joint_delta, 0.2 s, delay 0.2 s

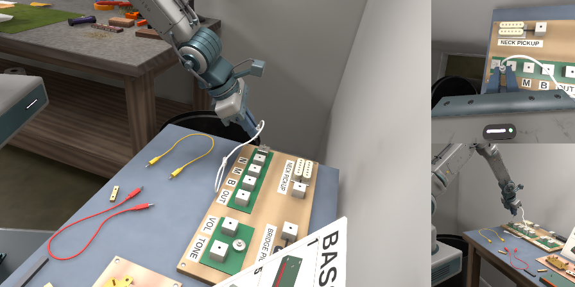R joints -2 46 -2 91 34 9 -21, 758 17 110, 59 7 -81, -13 -98 -18, 10. Torso joints 547. Camera 660 -571 474, 2 82 -57, 100 3 7

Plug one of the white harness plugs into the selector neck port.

R509538523500441405426490
